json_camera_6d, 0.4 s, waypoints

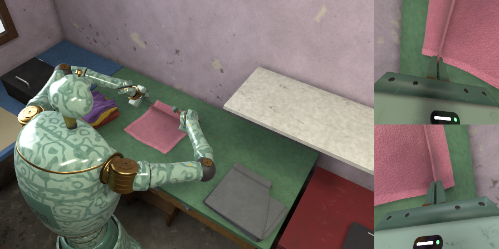R -2 -9 1727, -5 7 100, 47 -88 8, 3. L -205 -113 1829, 47 33 82, -46 88 -9, 3. Base. Camera 1296, 0 -69 -72
{"right": {"position": [-0.002, -0.009, 1.727], "rotation": [-0.882, -0.472, -0.016, 0.469, -0.879, 0.083], "gripper": 0.003}, "left": {"position": [-0.205, -0.113, 1.829], "rotation": [0.754, 0.338, -0.563, -0.461, 0.883, -0.088], "gripper": 0.003}, "base": [0.000, 0.000, 0.000]}

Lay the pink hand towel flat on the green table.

{"right": {"position": [-0.009, 0.012, 1.735], "rotation": [-0.891, -0.454, -0.010, 0.453, -0.890, 0.053], "gripper": 0.000}, "left": {"position": [-0.211, -0.093, 1.838], "rotation": [0.759, 0.350, -0.549, -0.450, 0.891, -0.055], "gripper": 0.000}, "base": [0.000, 0.000, 0.000]}
